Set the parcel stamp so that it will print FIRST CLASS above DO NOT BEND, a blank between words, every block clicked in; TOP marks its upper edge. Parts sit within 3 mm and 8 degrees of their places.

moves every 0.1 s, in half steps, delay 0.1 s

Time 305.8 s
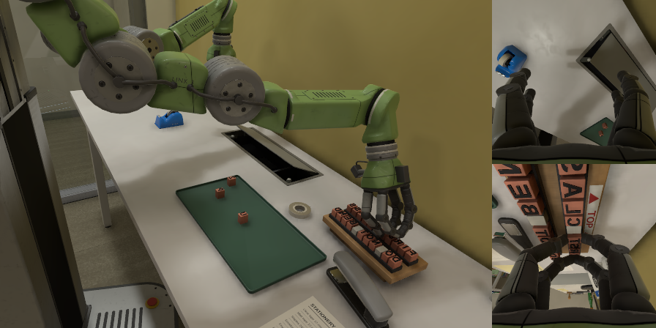C529 R582609386520589458589500545013t518487646i518516646m482504643r482495643e497541388 L484586537500600500595500470127t518574647i518426647m482426647r482574647e433545483

R498498498t500499500i500501500r500499500
Rt500499499i500501499m500501499r500499499
Rt500498500i500502500m500502500r500498500
R498496500t500495500i500504500m500509501r500492501
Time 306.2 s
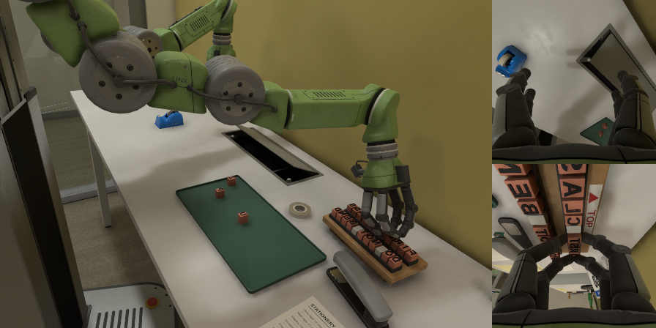C529 R582609386520589459589500545019t518484646i518518646m482507643r482492643e497541388 L484586537500600500595500470127t518574647i518426647m482426647r482574647e433545483

R498494500i500504500m500511502r500490502
R496488500i500501500m500510502r500490502
R496484498t501502500i500497500m500501502r500498502
R498480498t501504501i500496501m500499502r500501502
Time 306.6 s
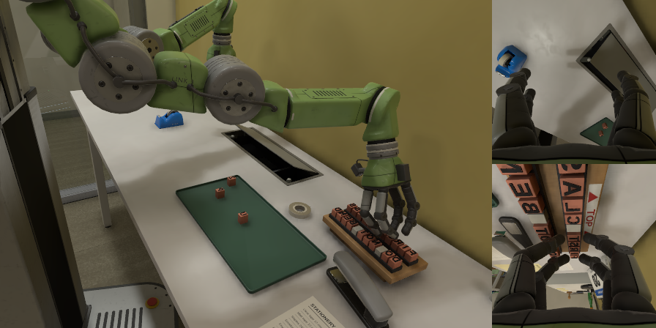C529 R582608386520589458589500545027t518479646i518522646m482516645r482483645e497541388 L484586537500600500595500470127t518574647i518426647m482426647r482574647e433545483

R498482498i500496500
Rt500504500i500495500m500496500r500504500
Rt500505500i500494500m500495500r500505500
Rt500505500i500495500m500495500r500505500
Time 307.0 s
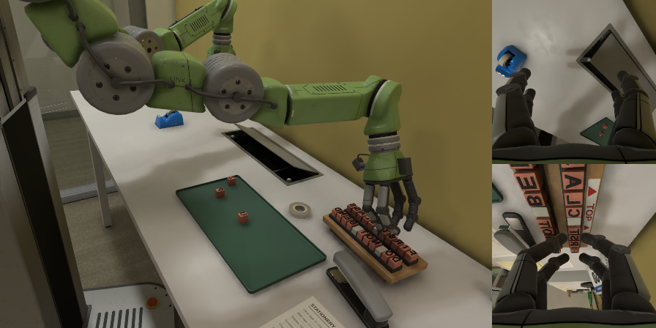C529 R582605386521589459589500545018t519483647i518517647m482515647r482484647e496540388 L484586537500600500595500470127t518574647i518426647m482426647r482574647e433545483

Rt500505500i500495500m500495500r500505500
Rt500505500i500494500m500495500r500505500
Rt500505500i500495500m500495500r500505500
Rt500505500i500494500m500495500r500505500
